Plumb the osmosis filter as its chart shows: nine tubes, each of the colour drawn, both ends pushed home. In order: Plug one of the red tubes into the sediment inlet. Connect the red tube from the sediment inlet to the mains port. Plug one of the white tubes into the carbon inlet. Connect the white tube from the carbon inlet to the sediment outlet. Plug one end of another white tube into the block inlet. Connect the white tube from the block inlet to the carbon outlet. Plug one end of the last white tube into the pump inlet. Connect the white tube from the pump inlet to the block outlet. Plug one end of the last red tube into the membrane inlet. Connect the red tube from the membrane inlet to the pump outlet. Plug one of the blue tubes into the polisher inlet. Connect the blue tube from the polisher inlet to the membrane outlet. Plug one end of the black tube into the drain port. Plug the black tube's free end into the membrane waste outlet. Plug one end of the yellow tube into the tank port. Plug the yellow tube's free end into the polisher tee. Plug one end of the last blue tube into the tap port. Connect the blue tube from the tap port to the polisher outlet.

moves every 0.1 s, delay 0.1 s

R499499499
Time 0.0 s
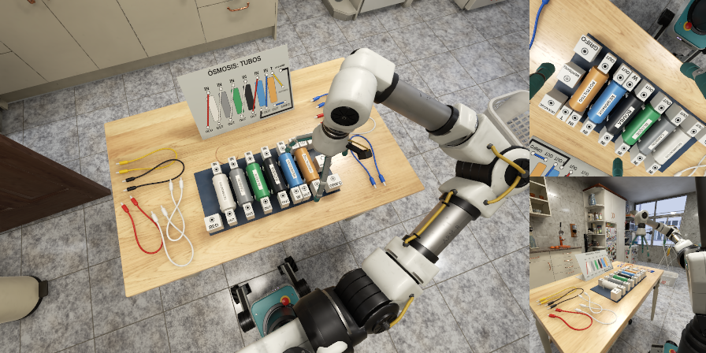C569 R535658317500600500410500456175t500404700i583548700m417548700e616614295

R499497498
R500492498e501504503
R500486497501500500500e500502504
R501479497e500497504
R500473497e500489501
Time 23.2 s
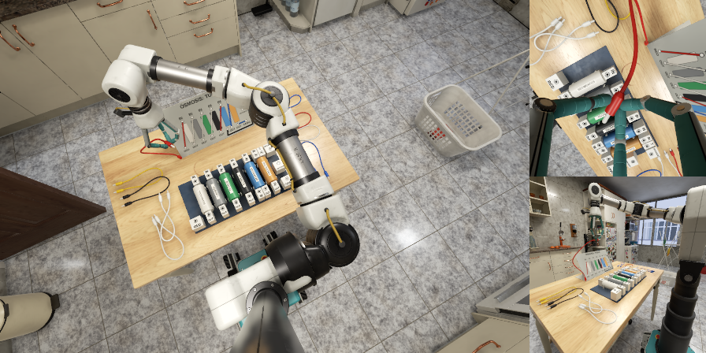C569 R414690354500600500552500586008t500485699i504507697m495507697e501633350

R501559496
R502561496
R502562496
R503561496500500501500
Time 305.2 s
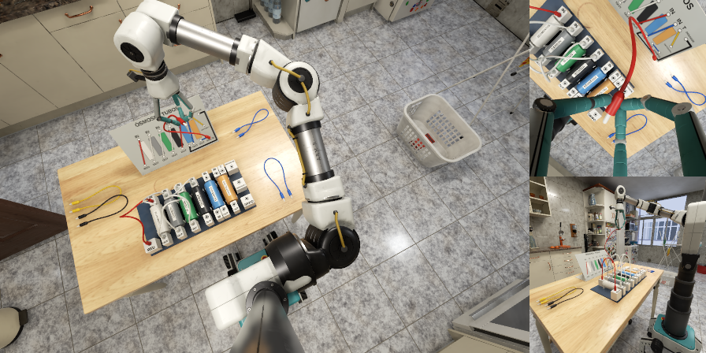C569 R430670362499600499565501576008t500485699i505507697m496507696e516618351

R491553489501484500500
R494557492501488500500
R497559494e502528509
R499560495500497500500e503527508
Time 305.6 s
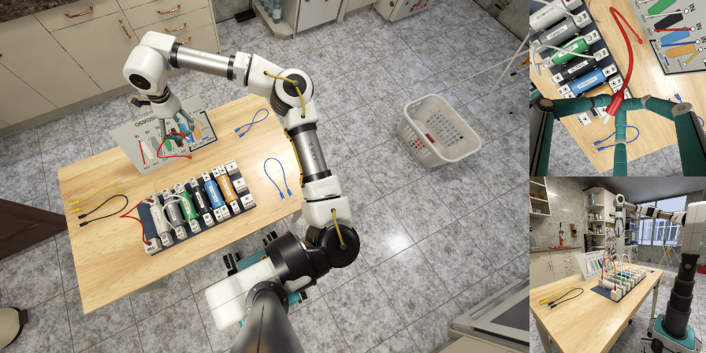C569 R427685359500600500551500586008t500485699i505507697m496507696e515625353

R500560496
R501561496m510487494
R502561496
R502561495
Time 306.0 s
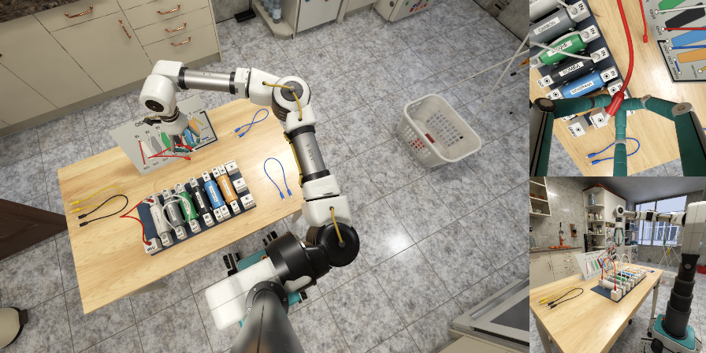C569 R427706358500600500549500587008t500485699i505507697m496507696e516634355

R503560495500499502500
R503558495500499503500
R503553495501498506500
R503548495502497508500
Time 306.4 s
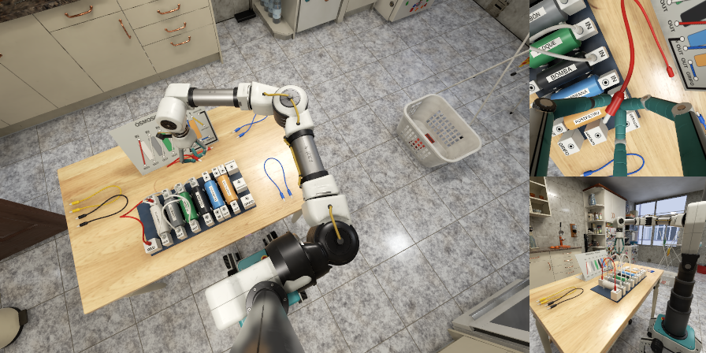C569 R428727357499600500548501587008t500485699i505507697m496507696e517645357

R503541494503495512500
R503536494503494514500
R502529494504493518500
R502523493505492521500
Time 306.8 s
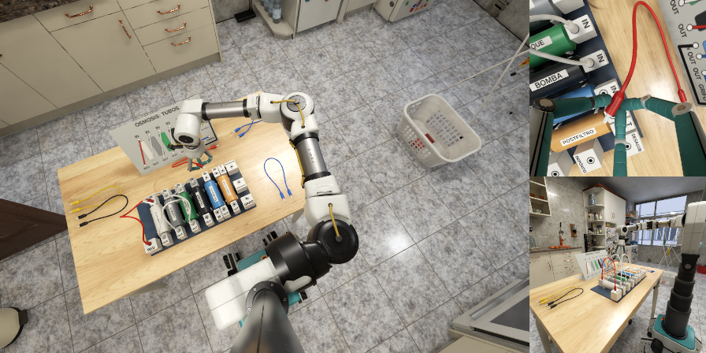C569 R428742356487599502544504590008t500485699i505507697m496507696e525654359

R501516493506491524500e552518502
R501512493507491527500e555520499
R501510493508490528500
R500509493509490529500
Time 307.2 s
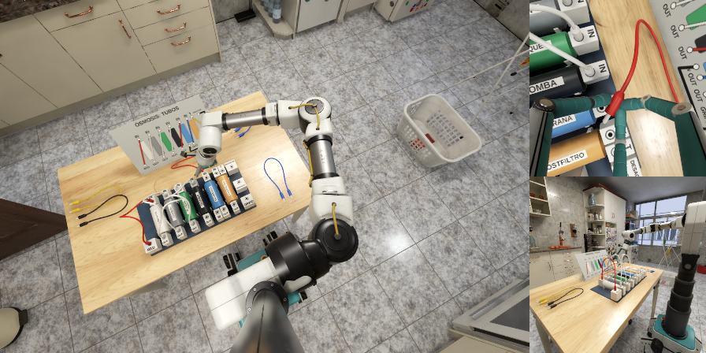C569 R426749355458590506532508594008t500485699i505507697m496507696e545662359

R500508493510491527500
R500508493509492525500i491487494
R500507494508493522500
R500508494507494519500
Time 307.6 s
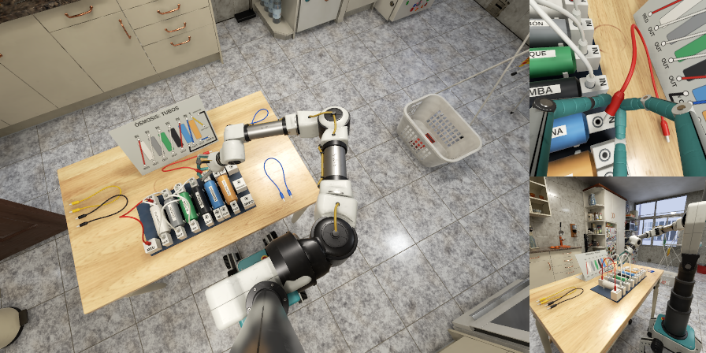C569 R424751353432572510520506598008t500485699i505507696m496507696e559671356

R499507495507495516500
R499507496506496513500
R499505497504498510500
R500504497503499507500
